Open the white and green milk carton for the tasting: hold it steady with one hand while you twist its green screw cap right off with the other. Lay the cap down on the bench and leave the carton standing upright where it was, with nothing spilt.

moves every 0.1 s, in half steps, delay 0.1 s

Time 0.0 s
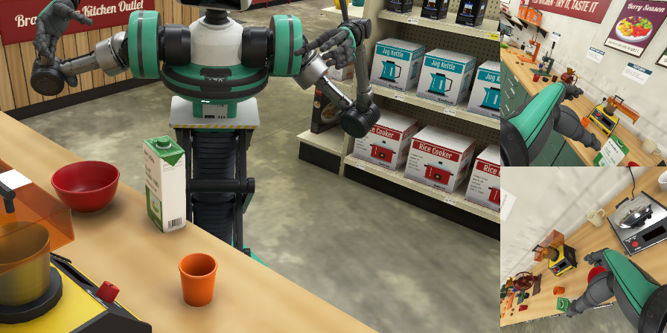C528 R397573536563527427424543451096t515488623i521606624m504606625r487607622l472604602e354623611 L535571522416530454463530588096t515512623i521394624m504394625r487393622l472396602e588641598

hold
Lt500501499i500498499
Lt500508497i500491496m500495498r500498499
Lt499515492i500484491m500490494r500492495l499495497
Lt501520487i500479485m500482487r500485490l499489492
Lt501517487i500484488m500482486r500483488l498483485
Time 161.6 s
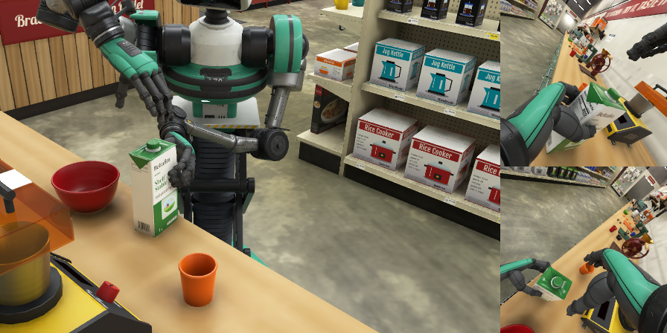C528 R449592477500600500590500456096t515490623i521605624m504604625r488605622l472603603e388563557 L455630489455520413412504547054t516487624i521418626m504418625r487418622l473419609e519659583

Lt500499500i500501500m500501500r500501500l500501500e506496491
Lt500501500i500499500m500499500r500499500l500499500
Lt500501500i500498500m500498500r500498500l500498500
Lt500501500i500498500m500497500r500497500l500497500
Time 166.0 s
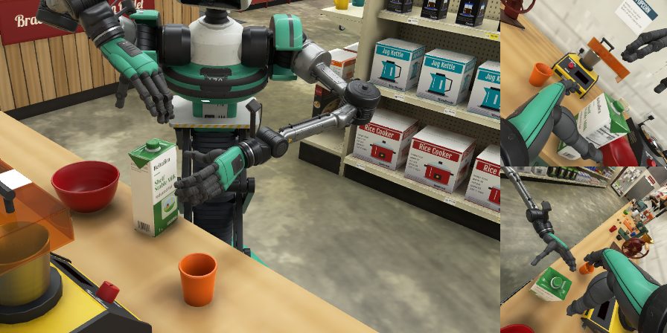C528 R449592477500600500590500456096t515490623i521605624m504604625r488605622l472603603e388563557 L466627483402521503503500600096t515526615i521380615m503379617r487379613l472383592e577616564

L496500485502530500500
L495498480500536500500
L493496480500538500500
L491496479500540502500
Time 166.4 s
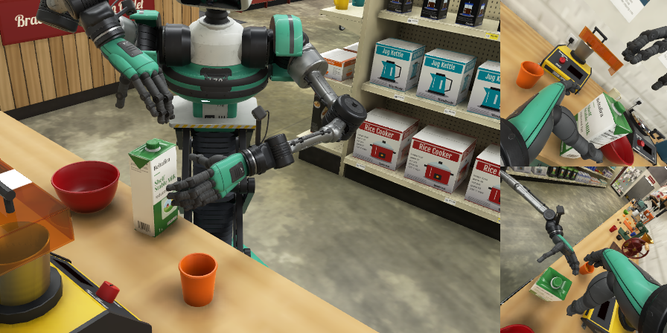C528 R450592477500600500590500456096t515490623i521605624m504604625r488605622l472603603e388563557 L466626480405521524525499597096t515526615i521380615m503379617r487379613l472383592e568627562

L491496479500540502500
L491498485500530500500
L495498495500514500500
hold
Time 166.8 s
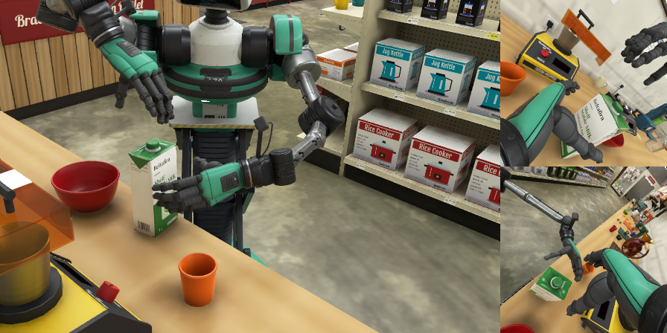C528 R449593477500600500590500456096t515490623i521605624m504604625r488605622l472603603e388563557 L464626477414520547547500588096t515526615i521380615m503379617r487379613l472383592e551625554

hold
hold
hold
hold
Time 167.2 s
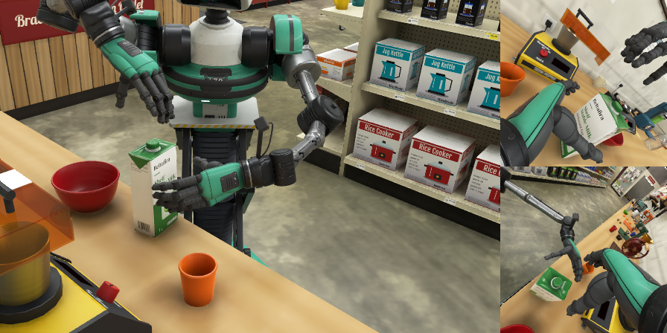C528 R450592477500600500590500456096t515490623i521605624m504604625r488605622l472603603e388563557 L464626477414520547548500588096t515526615i521380615m503379617r487379613l472383592e550625554

L500502500
L500502500
hold
hold
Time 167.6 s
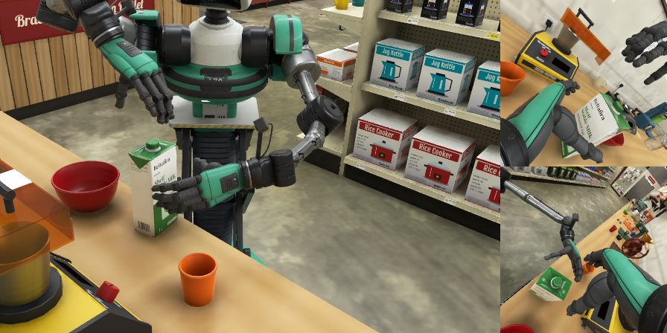C528 R450592477500600500590500456096t515490623i521605624m504604625r488605622l472603603e388563557 L464626477414520547548500588096t515526615i521380615m503379617r487379613l472383592e550625554

L485498509
L471498520t500498502i500502502m501504502r500503502l500503503
L461498523t500496503i500504503m501506504r500505504l500505504
L461498523t500496503i500505504l500505504
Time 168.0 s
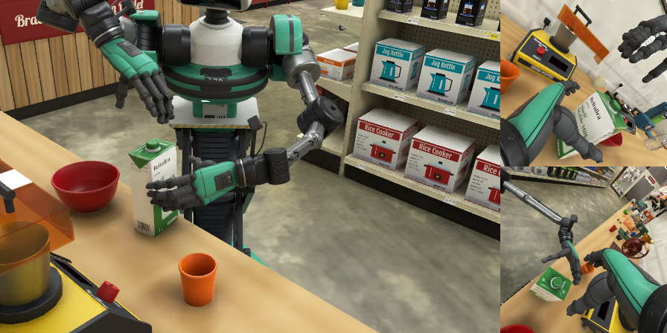C528 R450593477500600500590500456096t515490623i521605624m504604625r488605622l472603603e388563557 L461626479414520547548500588096t515526615i521381616m504380617r487380613l472383593e550626554

L466496522t500497502i500505504m500504503r500505503l500503503
L473498518t500498501i500504502
L485500511t500498501
Lt500499500i500502500m500501500
